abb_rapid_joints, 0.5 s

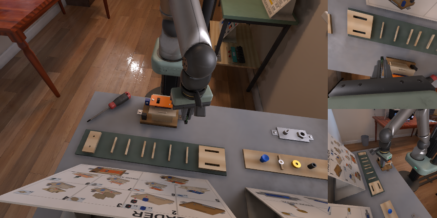R joints 16 25 34 100 -16 60 7, 534 95 875, 0 0 -100, 30 -95 0, 7. Torso joints 367. Camera 874 52 1359, -59 -6 -80, -14 99 3
MoveAbsJ [15.6,25.3,34.2,99.9,-16.3,59.7,6.9], vmax, fine, tool0;
g_MoveTo 6.8;
Set_torso [367.5];

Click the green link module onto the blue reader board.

MoveAbsJ [26.2,12.8,31.3,109.7,-7.4,59.5,4.8], vmax, fine, tool0;
g_MoveTo 0.0;
